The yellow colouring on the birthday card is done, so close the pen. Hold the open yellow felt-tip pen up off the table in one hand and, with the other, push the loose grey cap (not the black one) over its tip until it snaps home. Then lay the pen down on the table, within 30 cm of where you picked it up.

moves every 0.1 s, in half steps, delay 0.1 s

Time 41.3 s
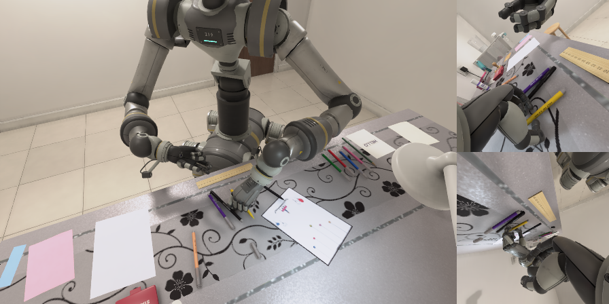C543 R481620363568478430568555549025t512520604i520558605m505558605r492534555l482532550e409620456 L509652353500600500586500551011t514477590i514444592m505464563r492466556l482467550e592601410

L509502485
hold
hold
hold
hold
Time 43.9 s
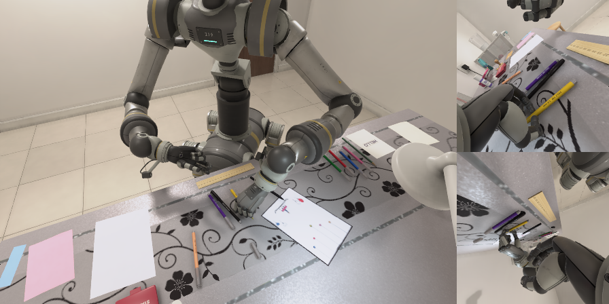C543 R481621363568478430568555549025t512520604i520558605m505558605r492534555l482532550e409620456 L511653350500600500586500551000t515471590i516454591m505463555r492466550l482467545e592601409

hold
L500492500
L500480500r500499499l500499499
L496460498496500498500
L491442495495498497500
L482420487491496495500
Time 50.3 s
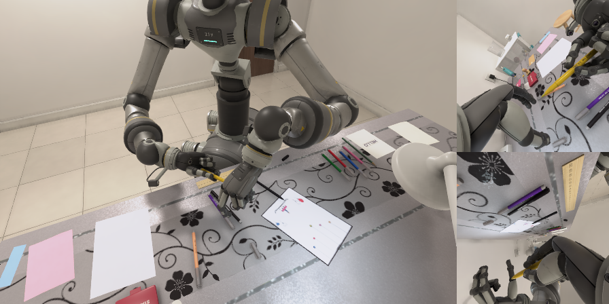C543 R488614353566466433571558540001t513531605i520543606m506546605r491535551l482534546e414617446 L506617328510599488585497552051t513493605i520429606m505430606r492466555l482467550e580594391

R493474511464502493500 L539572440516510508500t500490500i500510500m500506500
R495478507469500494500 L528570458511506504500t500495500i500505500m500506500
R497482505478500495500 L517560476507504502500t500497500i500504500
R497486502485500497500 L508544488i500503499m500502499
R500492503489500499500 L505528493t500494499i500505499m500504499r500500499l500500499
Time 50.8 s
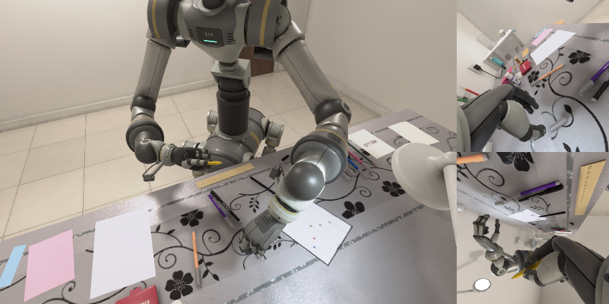C543 R485607357562444446575563521001t513531605i520543606m506546605r491535551l482534546e417622451 L514635315504600501589496545027t513481605i520441606m505441606r492466555l482467550e574597390

L502514499500500500500t500498500i500500499m500500499r499500500l500500501
Li500499500
Lm500498500r500500501l500500501
Lm500499501
L501504504500502500500
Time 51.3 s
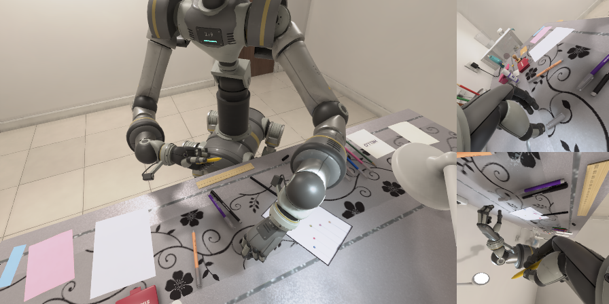C543 R485606357562441448575563518001t513531605i520543606m506546605r491535551l482534546e418622452 L515638314503600501589497545024t513479605i520443605m505442605r492466556l482467550e573598390

L500514513500506500500
L499526518500508500500
L499534521500508500500
L499536518500508500500
L500530510
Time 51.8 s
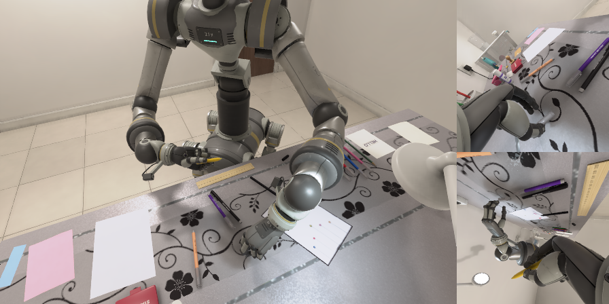C543 R485606357562441448575563518001t513531605i520543606m506546605r491535551l482534546e418622452 L515645319503600501592496539024t513479605i520443605m505442606r492466556l482467550e574601392

L500522503
L500516500
L500510500
hold
hold
Lt500497500i500501500m500502500
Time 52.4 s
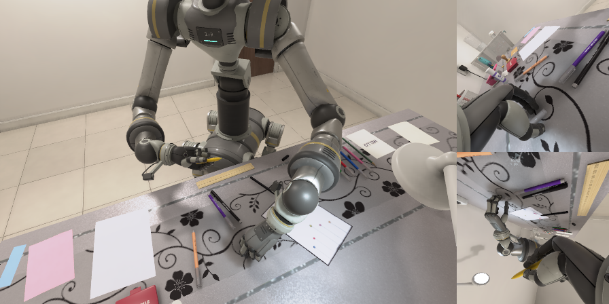C543 R485606357562441448575563518001t513531605i520543606m506546605r491535551l482534546e418622452 L515649319503600501592497538024t513479605i520443605m505442605r492466556l482467550e574602393

Lt500494500i500504500m500505500
hold
Lt500495500i500504500m500505500
Lt500495500i500504500m500505500
Lt500495500i500505500m500505500
Lt500495500i500505500m500505500
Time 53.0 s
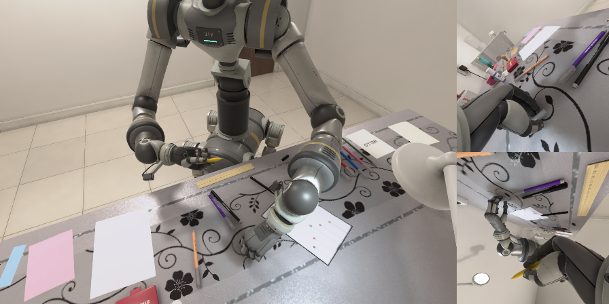C543 R485606357562441448575563518001t513531605i520543606m506546605r491535551l482534546e418622452 L515649319503600501592497538011t513472605i520446605m505449605r492466556l482467550e574602393

L503504500t500500499i500505500m500500499
Lt500500499i500505500m500499500
Lt500493498i499501499m500503499r500500499l500500499
Li499501499r500500498l500500498
Lr500500497
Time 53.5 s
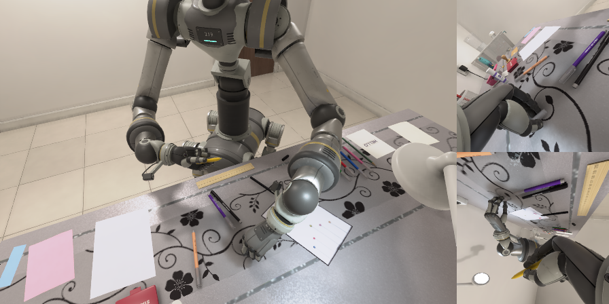C543 R485606357562441448575563518001t513531605i520543606m506546605r491535551l482534546e418622452 L515648319503600501592497538009t513471604i520451606m505450605r492466556l482467550e574602393

Ll501500498
Lr500500498l501500498
Lr500499498
L503502500
R498494501492502499500 L503492500
R497486502482502497500 L501480502
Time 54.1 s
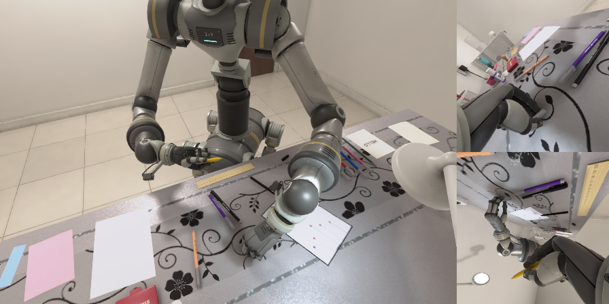C543 R485606357562440449575563517001t513531605i520543606m506546605r491535551l482534546e418623452 L515648319503600501592497538007t513469605i520450605m506450606r492465551l483467547e574602393

R497478505473500496500 L498456504502500503500
R494474505469502494500 L496436508507502505500
R494474505467502493500 L492420519513506510500
R495474507464502493500 L488408533520508515500
R495472507464502493500 L485406542525508518500
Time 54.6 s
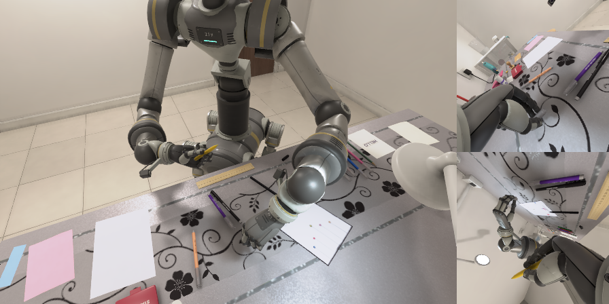C543 R484600359558427463578562502001t513531605i520543606m506546605r491535551l482534546e423624452 L514636322499600506593498536007t513469605i520450605m506450606r492465551l483467547e576598392

R495472507467502493500 L483414549529510520500
R494472505467502493500 L483418549532512523500
R495472504465502495500 L482420548532512523500e502486493
R497472505465502495500 L480420549530510525500t500496499i500502499m500504498l500499500
R495472507465502495500 L481420551530510525500
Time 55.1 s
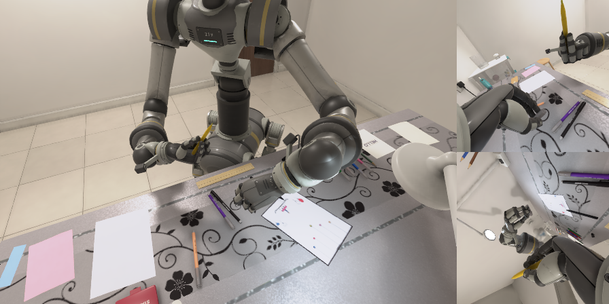C543 R482591361553415491582553479001t513531605i520543606m506546605r491535551l482534546e430625449 L508610336481592534596510528007t513469605i520450605m506450606r492465551l483467547e578593390

R494472505467502493500 L481420551532510523500
R492470503467502493500 L480420549530512522500
R494468505464502493500 L481422551530512522500
R495470507465500495500t501504499i499498499m499498499 L481422551532510523500
R498474504471500495500 L481422551532510523500
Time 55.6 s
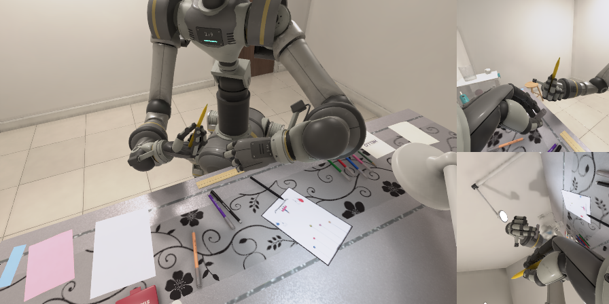C543 R480583364547414518584539462001t513531605i520543606m506546605r491535551l482534546e435622443 L503588351467573560594523523007t513470605i520450605m506451605r492465551l482466547e576594389

R497480502476502496500e493486482 L480422552530512525500
R497486502482502497500e484488487 L480422552530512525500
R497490502488500497500e487492490 L479422550530510522500
L479422550530510522500
R500498500 L480426549529510523500e484514502
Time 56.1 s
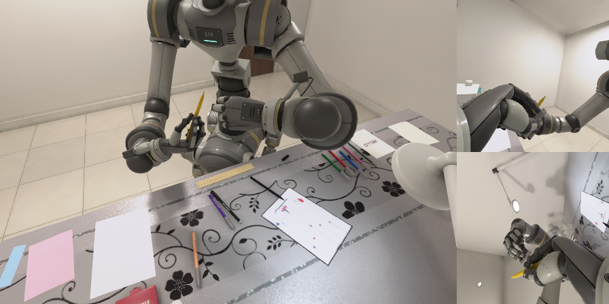C543 R480579365545417533585528456001t513531605i520543605m505546605r491535551l482534546e433620440 L497566365461546580590537522007t513470605i520450605m506451605r492465551l482466547e572597389

L480444539526510520500e483516504
L480466526521508517500e480518503
L480486513516504510500
L485494507511502507500
L494498505
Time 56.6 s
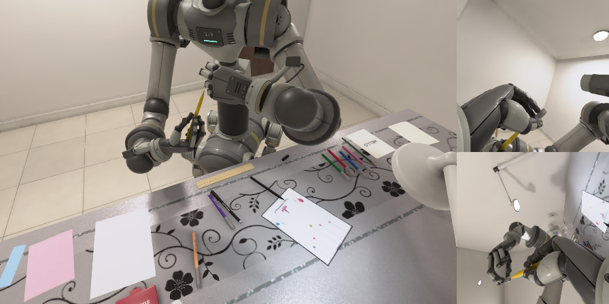C543 R480579365545417533585528456001t513531605i520543605m505546605r491535551l482534546e433620440 L492555373462525589586545524007t513470605i520450605m506451605r492465551l482466547e568600389

hold
L500500500
hold
L499502498498500501500
Rt499504499 L497508492499502506500
L496514488500504510500
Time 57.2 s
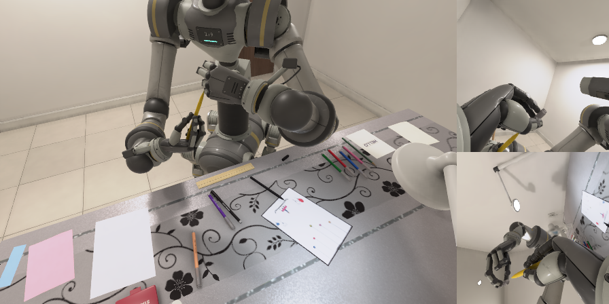C543 R480579365545417533585529456001t513531605i520543605m505546605r491535551l482534546e433620440 L491554373462523590585547524007t513470605i520450605m506451605r492465551l482466547e567601389

L494516489499502508500
L494516492
L493514495
L493514495
L493514495t501495499i500501500m499503499
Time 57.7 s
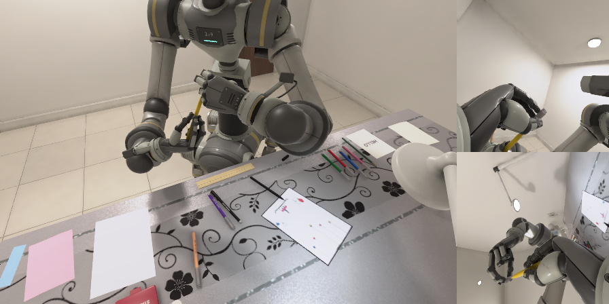C543 R480579365545417533585529456001t512531605i520543605m505547605r491535551l482534546e433620440 L490559371462521590583551523007t513470605i520450605m506451605r492465551l482466547e564604390

L493514495
L493516495
L492516493
L494514492
L493512495
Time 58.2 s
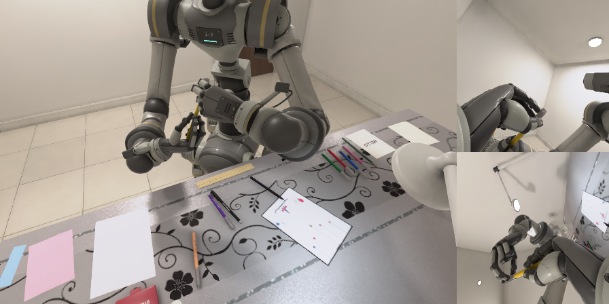C543 R480579365545417533585529456001t512531605i520543605m505547605r491535551l482534546e433620440 L488562369462521590583551523007t513469605i520449605m505451605r492465551l482466547e562605390

hold
hold
hold
Lt500498499i500501500m500501499
Lt499500500i500501500m500501500
Lt500501500i500499500m500499500
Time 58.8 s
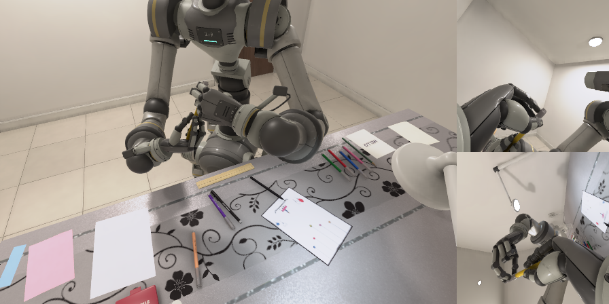C543 R480579365545417533585529456001t512531605i520543605m505547605r491535551l482534546e433620440 L487563369462521590583551523007t513470605i520449605m505451605r492465551l482466547e562605390

hold
Lt500501500i500498500m500498500
Lt500501500i500498500m500498500
Lt500505500i500495500m500495500
Lt500507500i500493500m500494500r500500502l500500501
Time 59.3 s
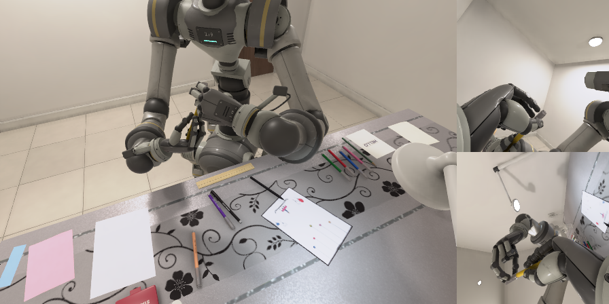C543 R480579365545417533585529456001t512531605i520543605m505547605r491535551l482534546e433620440 L487563369462521590583551523011t513472605i520447605m505449605r492465551l482466547e562605390

Lt500506499i500495500r500501502l500501502
Li500498500r500501503
Li500501500l500501502
hold
Lr500500501l500500501
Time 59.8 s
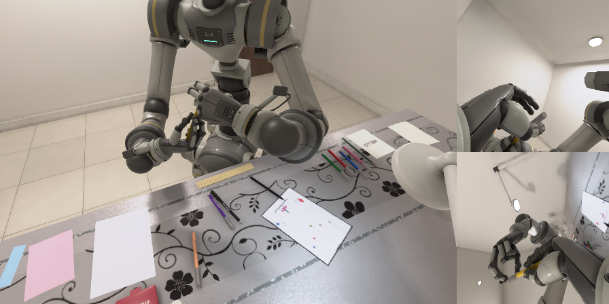C543 R480579365545417533585529456001t512531605i520543605m505547605r491535551l482534546e433620440 L487563369462521590583551523022t513478604i520443605m505443605r492466554l482467550e562605390

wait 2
L506490508506502498500
L514476514511504494500
L519464518
L522462518
L522478515
